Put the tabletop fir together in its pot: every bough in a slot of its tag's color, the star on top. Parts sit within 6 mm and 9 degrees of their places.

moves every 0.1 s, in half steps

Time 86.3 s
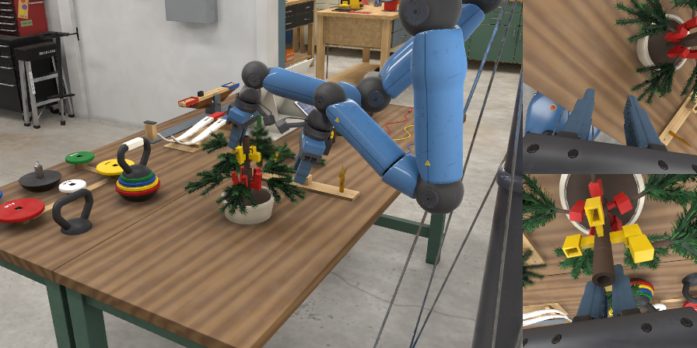C522 R476631631472594521450504413013e572589616 L520631575473593525504475597040e588613513

hold
hold
R502500499500500500512
hold
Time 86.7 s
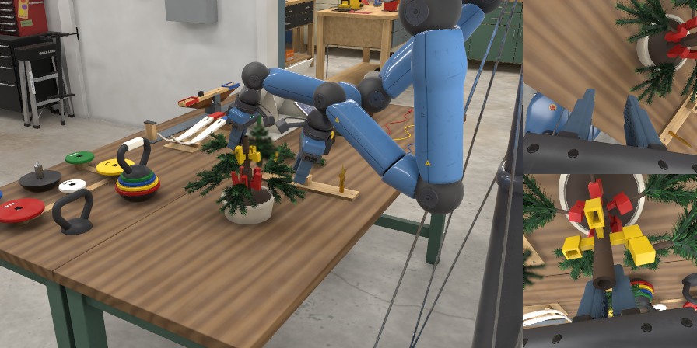C522 R476631631471594521450504413013e572589616 L520631575473593525504475597040e588613513

hold
hold
R500498500
R500480500
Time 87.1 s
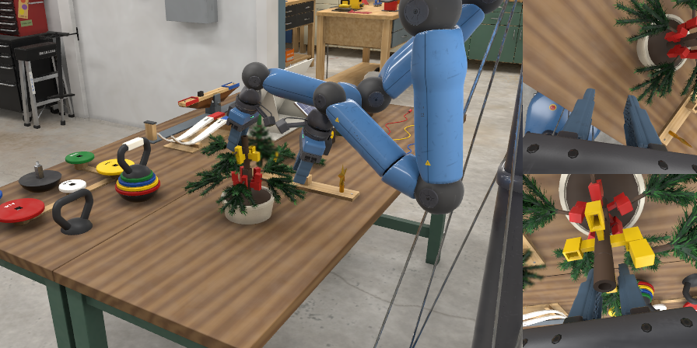C522 R476631631472594521450504413025e572589616 L520631575473593525504475597040e588613513

R502456499500500500515
R514436493498492507500
R533430485495482516500
R566456484497474516500
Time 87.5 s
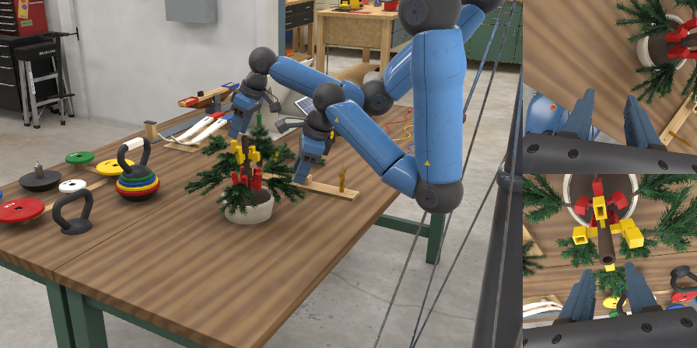C522 R480619630465592517456500410040e576593616 L519631575473593525504475597040e588613513

R593492487499470511500
R601528497501470504500
R596550508504472501500
R582554510504478499500
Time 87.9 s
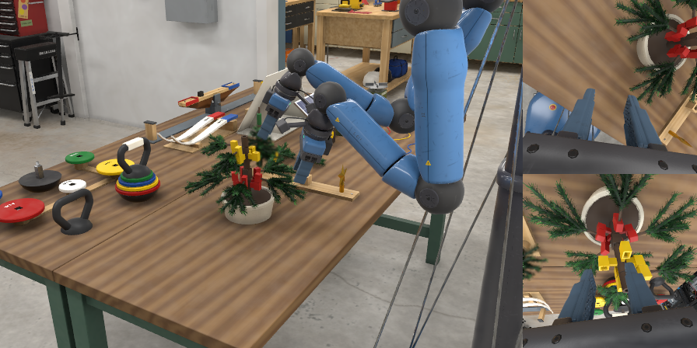C522 R501623629457590509477499403040e597606617 L520631575473593525504475597040e588613513

R566548509502482499500
R548534505502488499500
R530520502501494497500
R515508501
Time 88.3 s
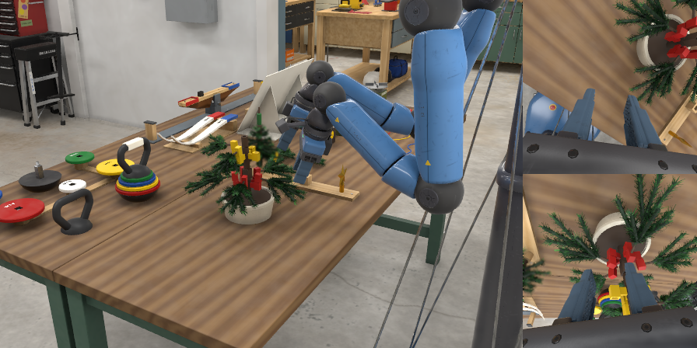C522 R512630630457590506487500401040e609611617 L520631575473593525504475597040e588613513

hold
hold
hold
B500499501
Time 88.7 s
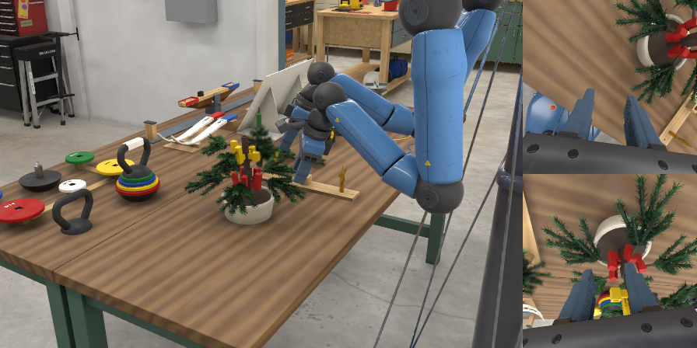C522 R512631630457590506487500401040e610611617 L519631575473593525504475597040e588613513

B499494505
B499487511
B498479517
B498472522
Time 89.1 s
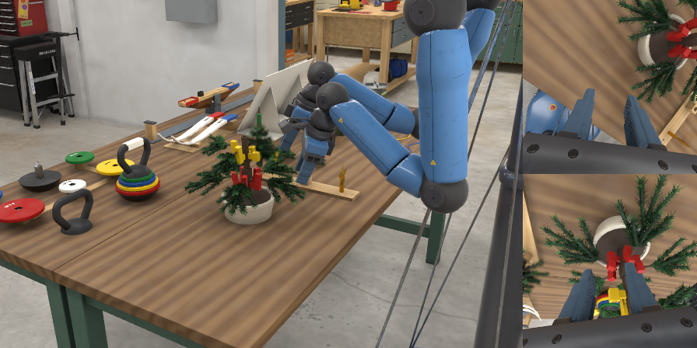C522 R513631630457590505490501400040e611611621 L522631576472593525501474597040e593613516

B497466528
B497461533
B497456537
B497452540
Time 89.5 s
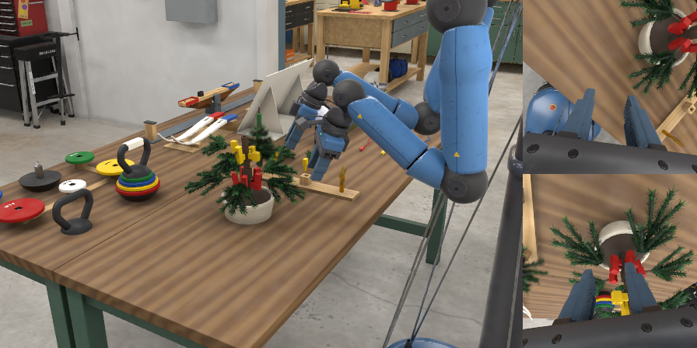C522 R517631633457590501500501400040e615611633 L531631580470593522491475596040e607613527

B497449543
R500500502 B497447545
B497444546
B497443547
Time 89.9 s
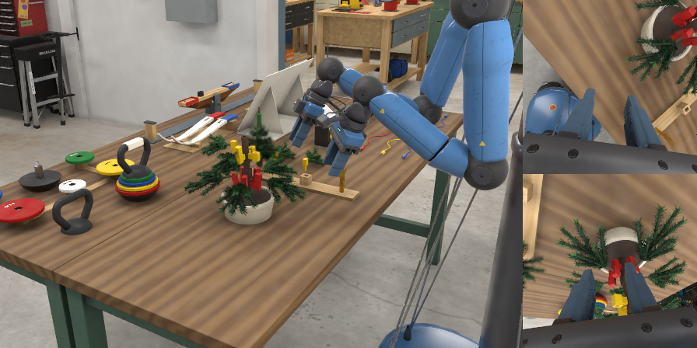C522 R521631638457590495514501401040e618611651 L542631587467593517478475594040e625613545

B497443548
B497445547
B497447545
B497450542
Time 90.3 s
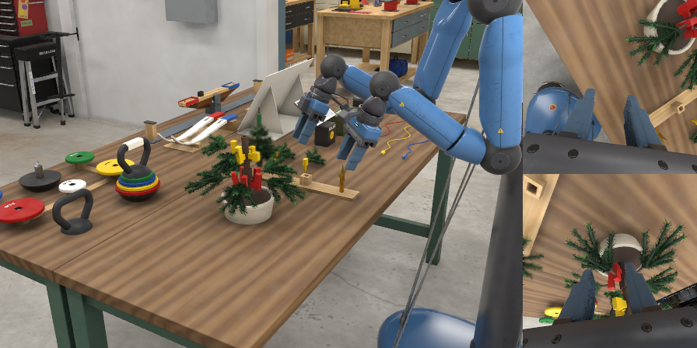C522 R524631643458590488528500404040e618611670 L553631596465593512464475590040e641613566

B497454539
B497458535
B497463531
B498469526
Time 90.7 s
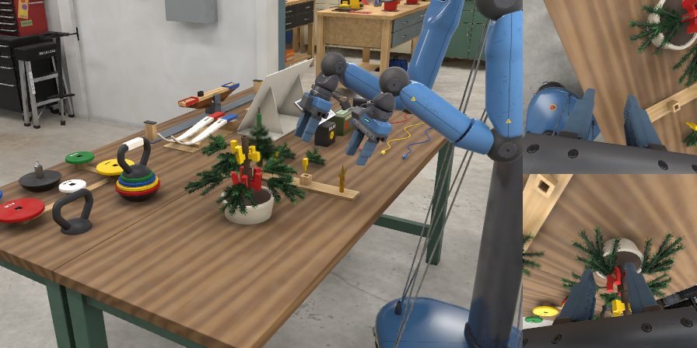C522 R526631647460590484539500408040e617611685 L560631604463593508455475585040e651613584

B498475521
B498482516
B499489510
hold
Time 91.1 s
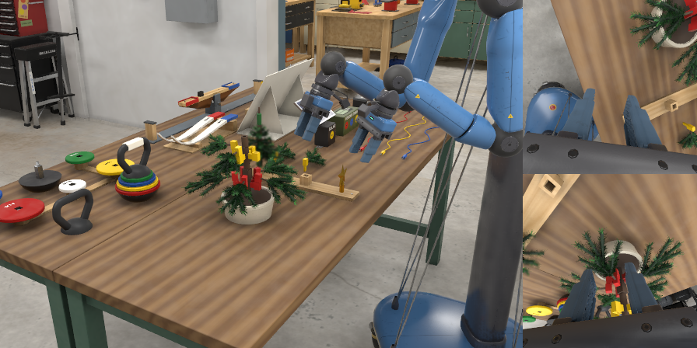C522 R527631649461590481543500410040e615611691 L563631608463593506450475583040e655613592

hold
hold
hold
hold
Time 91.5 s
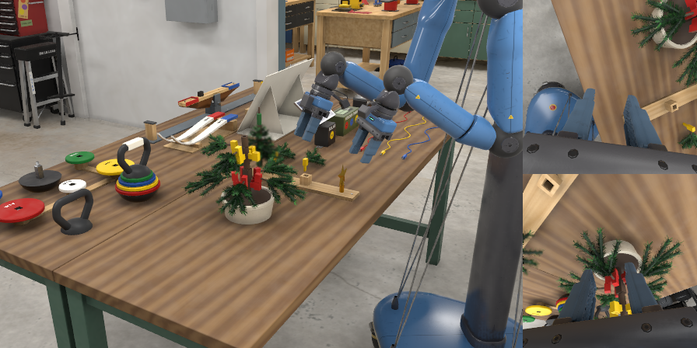C522 R527631648461590482543501410040e615611691 L563631606463593506450475583040e654613592

hold
hold
hold
hold
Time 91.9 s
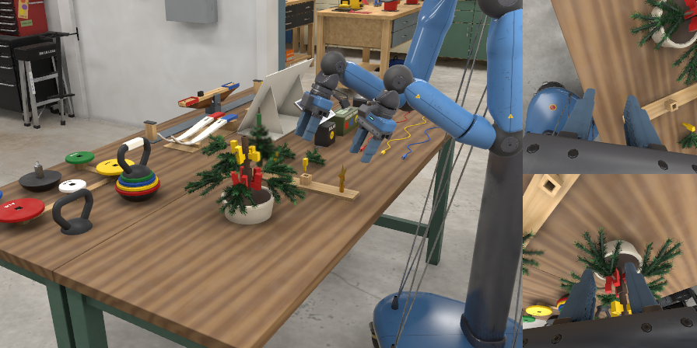C522 R527631649461590482543500410040e615611691 L563631607463593506450475583040e654613592

R497504518494514499500
R496510540489530495500
R494516563484546492500
R491520576480558491500
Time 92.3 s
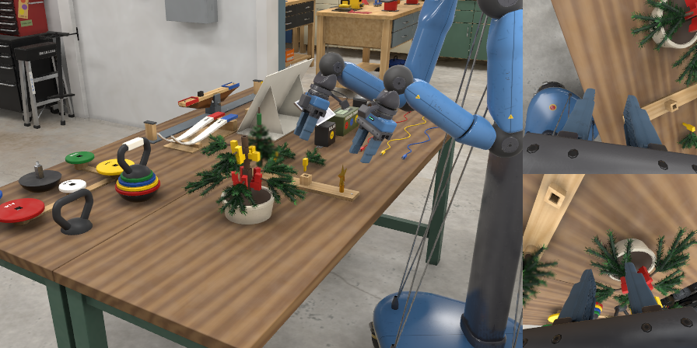C522 R526633657460590483523492403040e617612694 L563631607463593506450475583040e654613592

R489524584478564490500
R488524588475566492500
R491524591475568492500
R493522591476568490500
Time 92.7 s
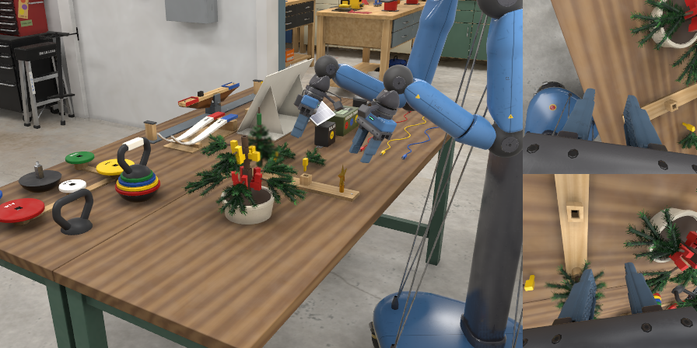C522 R524638674459590486479475405040e621613699 L563631607463593506450475583040e654613592

R493522591474566489500
R495522592473566491500
R493522591471566491500
R491522591471566491500
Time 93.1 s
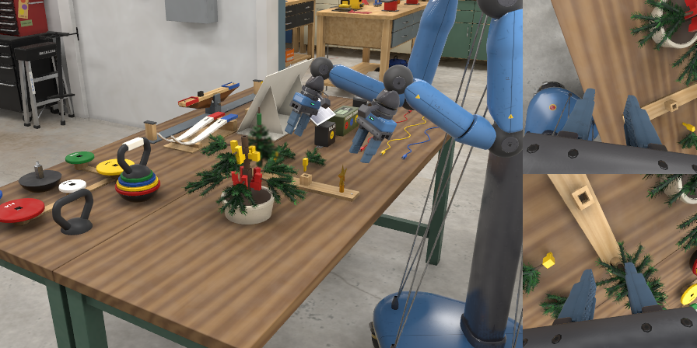C522 R522643694460591488434462436040e622613703 L563631607463593506450475583040e654613592

R488524586470564488500
R485528581469562486500
R479534575467562483500
R472540567464560480500
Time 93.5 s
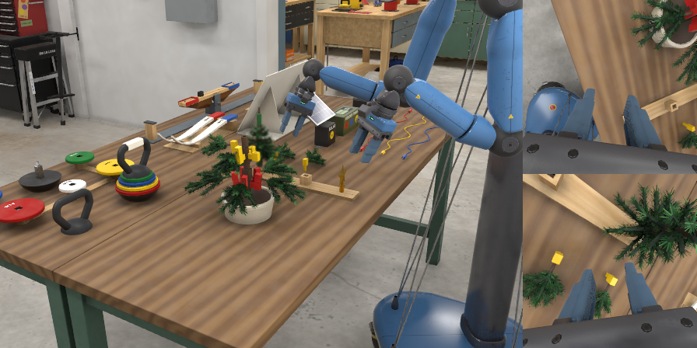C522 R519650715463592484408462492040e617612707 L563631607463593506450475583040e654613592

R467546558463556476500
R465550547461552474500
R467550531463544474500
R470546519469534476500
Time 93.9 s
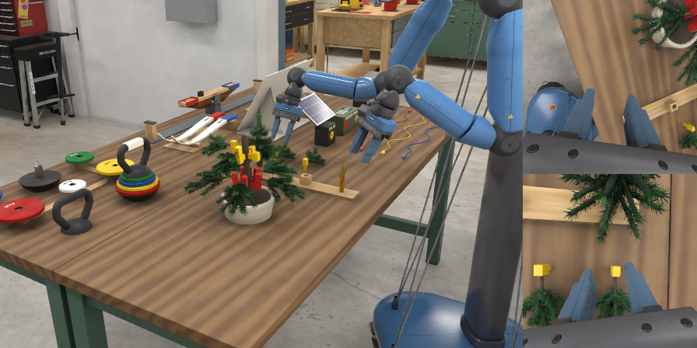C522 R512660725471591471408482534040e602606716 L563631607463593506450475583040e654613592

R479532509478522482500
R491520504485514488500
R498510501
hold
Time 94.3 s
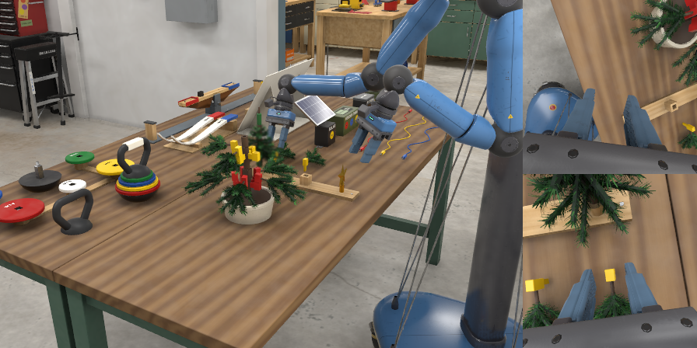C522 R508666727477589461413500550040e594601720 L563631607463593506450475583040e654613592

hold
R500498498500500500500
hold
R500500500
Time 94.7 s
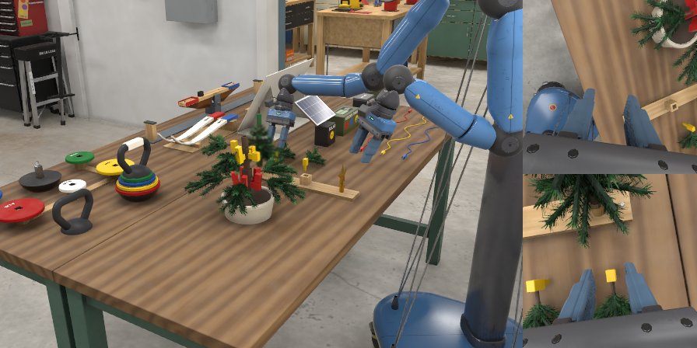C522 R508666727477589461413500550040e594601720 L563631607463593506450475583040e654613592

R500504500
R500522498500502500500
R499538496500506500485
R499544498
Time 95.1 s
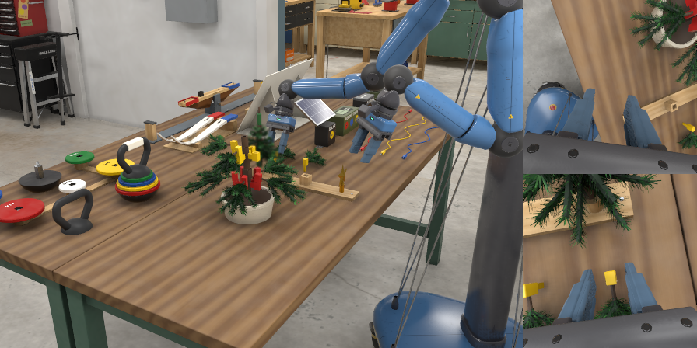C522 R508672726476589461415500552040e594601720 L563631607463593506450475583040e654613592

R500538500500502500460
R500522500
hold
hold
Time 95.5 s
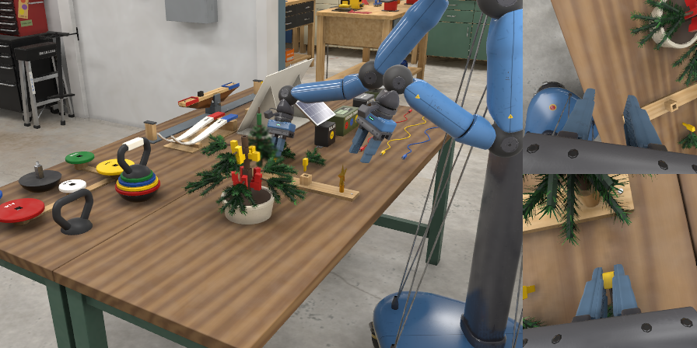C522 R508676726476589461415500552013e592600721 L563631607463593506450475583040e654613592

hold
hold
hold
R500498500
R500490500
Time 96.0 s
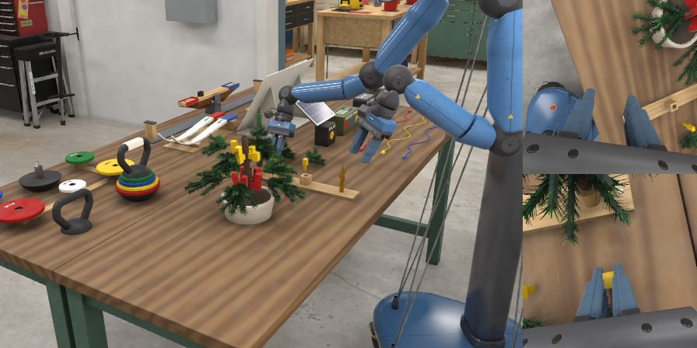C522 R508676726476589461415500552013e592600721 L563631607463593506450475583040e654613592

R502466500504500501500
R504440499506500500500
R509416490511500499500
R513398481513500499500
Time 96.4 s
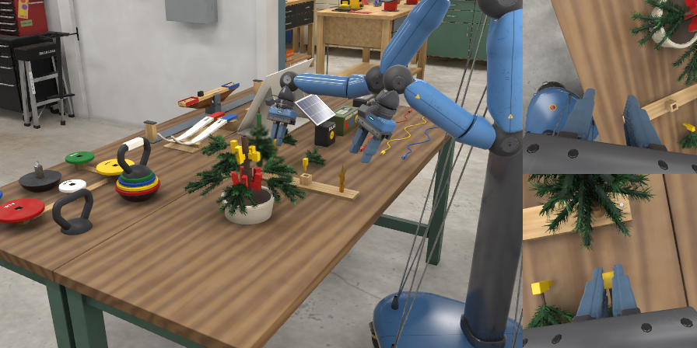C522 R508664726476591466415497553013e597603718 L563631607463593506450475583040e654613592

R520394464508500500500
R520398445504500501500
R515408425
R509420409498500501500
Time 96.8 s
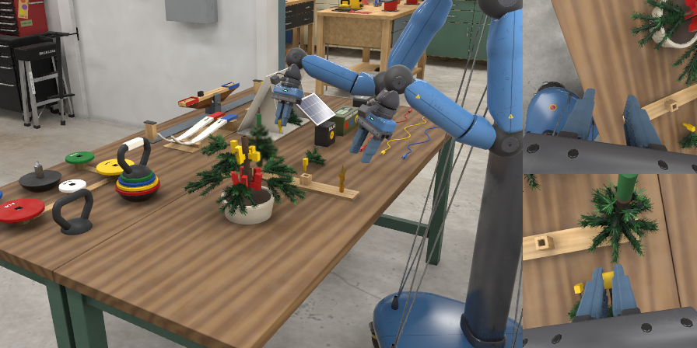C522 R513641714475592471415494553013e602606712 L563631607463593506450475583040e654613592

R497436398496500501500
R485450389496498501500
R476460384496498501500
R468468384494498500500
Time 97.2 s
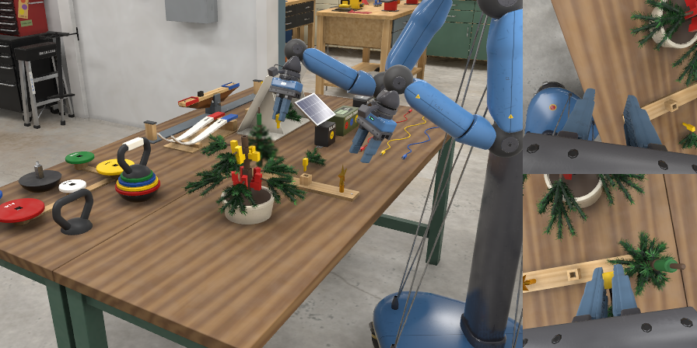C522 R510630690474591468415494553013e599606705 L563631607463593506450475583040e654613592

R463472387493498502500
R459474386
R458476388496498499500
R456476390
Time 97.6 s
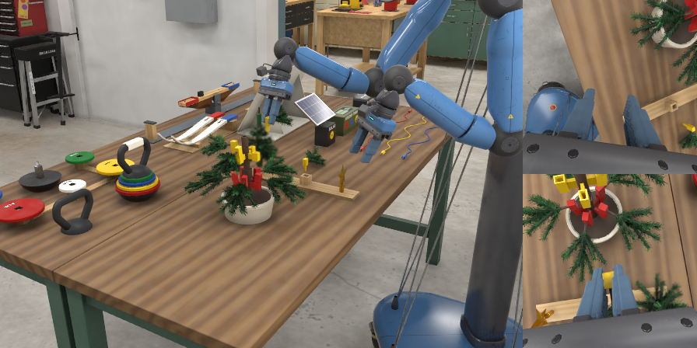C522 R501624665475590465414496551013e590600696 L563631607463593506450475583040e654613592

R456474390496498499500
R460474391497498497500
R463482402498498493500
R467490417498496491500
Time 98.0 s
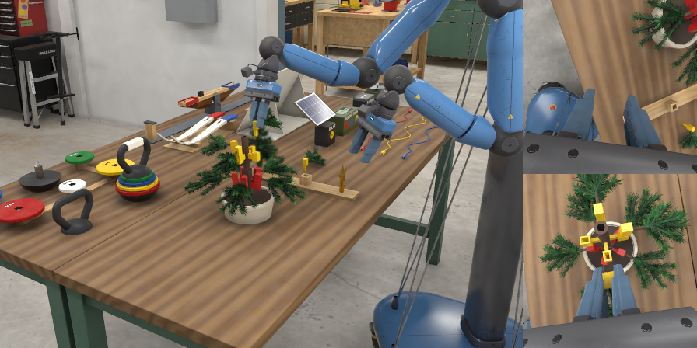C522 R491619639480590463413501550013e578589684 L563631607463593506450475583040e654613592

R480502449498498493500
R491512479499500498500
R499512498
hold
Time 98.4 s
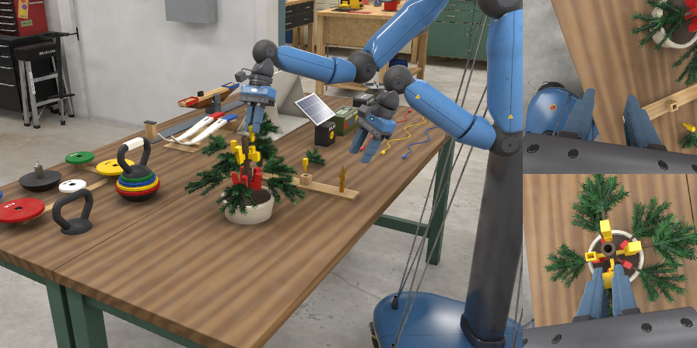C522 R489621634482591462413503549013e574585681 L563631607463593506450475583040e654613592

R500500502
hold
hold
hold
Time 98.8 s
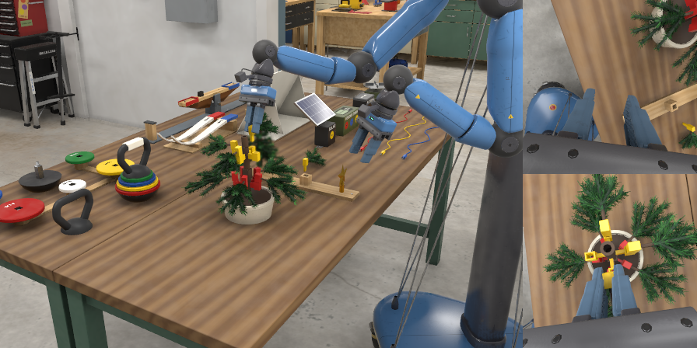C522 R489621634482591462413503549013e574584681 L563631607463593506450475583040e654613592

hold
R498502500
R497506497500502498500
R497508497
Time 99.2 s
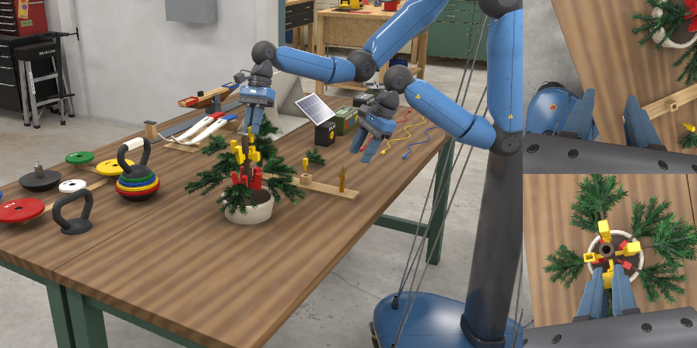C522 R489622633482591462413504550013e574584681 L563631607463593506450475583040e654613592

R499510498
R500510500
R502510500
R501510502
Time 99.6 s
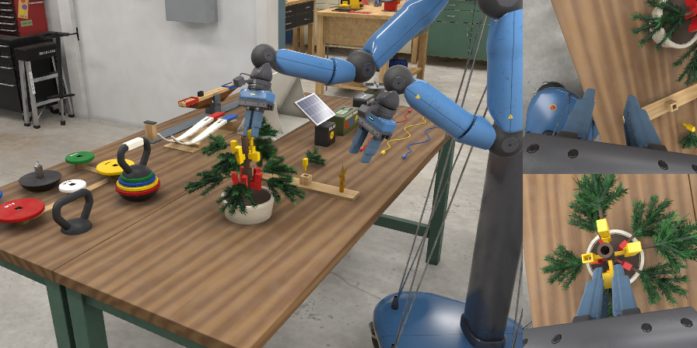C522 R488624633482591462414504550013e574584681 L563631607463593506450475583040e654613592

R502510500
R500510500
R500510500
R500508500
